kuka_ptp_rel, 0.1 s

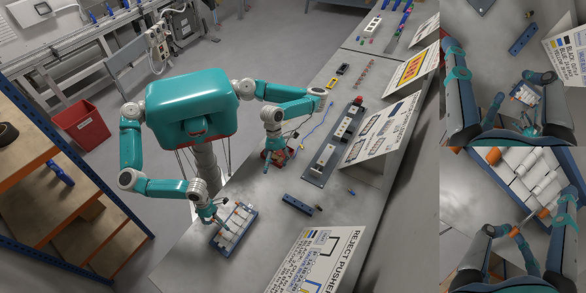R joints 69 22 -59 82 -117 88 -62, 511 -29 41, 17 12 -98, 63 -78 1, 9, tips 0 -11 123, 90 0 114, 0 11 123, -88 0 115. L joints 55 73 -32 134 -103 99 107, 408 296 191, 41 2 -91, 70 64 33, 46, tips 0 29 123, 94 0 110, 0 -30 123, -96 0 108. Torso joints 468. Camera 926 13 995, -64 7 -76, 22 97 -11

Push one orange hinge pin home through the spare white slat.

R: PTP_REL {A1 0.16, A2 -1.04, A3 -0.42, A4 -1.37, A5 -0.13, A6 -0.28, A7 -0.11}
R: GRIP(0.0)
L: PTP_REL {A1 -0.91, A2 1.95, A3 1.33, A4 0.50, A5 1.15, A6 -0.53, A7 -1.16}
L: GRIP(45.8)
